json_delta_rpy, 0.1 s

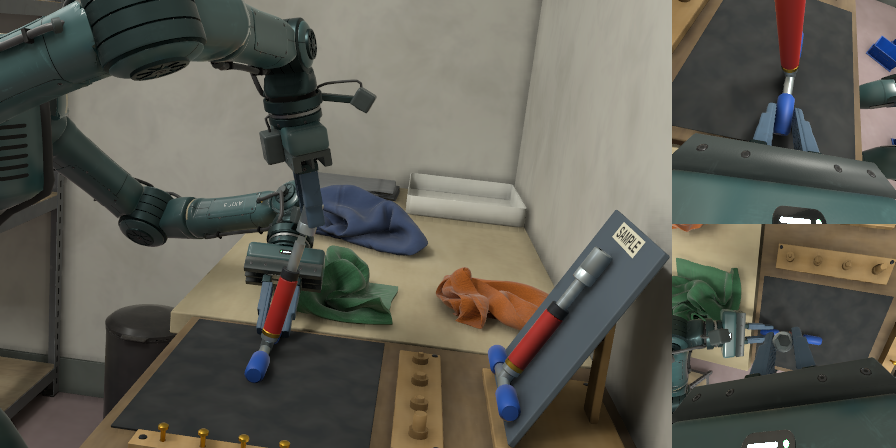R 489 -47 198, 26 13 -96, 17 -98 -8, 23. L 460 29 18, -15 -73 -67, -98 19 0, 23. Base. Camera 379 -1041 420, 14 96 -23, 99 -12 10

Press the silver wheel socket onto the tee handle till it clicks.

{"right": {"position": {"x": -1.5, "y": 0.0, "z": -4.0}, "grip": 0.00}, "left": {"grip": 0.00}}
